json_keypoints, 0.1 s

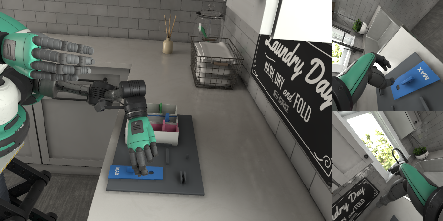R 448 -261 1345, 89 41 -17, 44 -87 21, 96, tips 15 -12 123, 21 106 124, 4 106 125, -13 107 122, -28 104 102. L 562 -137 981, 27 -1 -96, -9 100 -4, 32, tips 15 -23 125, 24 -71 125, 6 -70 125, -10 -40 66, -21 -40 59. Base. Camera 619 -796 1521, 0 88 -47, 100 4 7
{"right": {"points": [341.0, -310.2, 1365.5, 422.8, -210.3, 1332.4, 474.0, -311.5, 1356.9], "thumb": [14.9, -12.0, 123.1], "index": [21.1, 105.6, 124.2], "middle": [3.9, 106.3, 125.3], "ring": [-12.6, 106.7, 121.6], "little": [-28.2, 104.4, 102.2]}, "left": {"points": [530.3, -135.0, 1096.2, 560.1, -110.6, 979.6, 564.7, -162.7, 981.6], "thumb": [15.4, -23.2, 124.6], "index": [23.8, -70.6, 125.5], "middle": [5.8, -70.4, 125.2], "ring": [-10.2, -40.0, 66.1], "little": [-21.4, -39.6, 59.1]}, "base": [0.0, 0.0, 0.000]}

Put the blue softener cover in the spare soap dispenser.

{"right": {"points": [341.0, -310.3, 1365.4, 422.8, -210.4, 1332.4, 474.0, -311.6, 1356.9]}, "left": {"points": [528.5, -132.4, 1096.2, 558.1, -108.0, 979.5, 562.8, -160.2, 981.5], "thumb": [15.2, -23.0, 124.6], "index": [23.9, -70.6, 125.5], "middle": [5.8, -71.1, 125.0], "ring": [-10.3, -40.2, 65.5], "little": [-21.1, -39.6, 59.1]}, "base": [-0.2, -0.1, 0.000]}
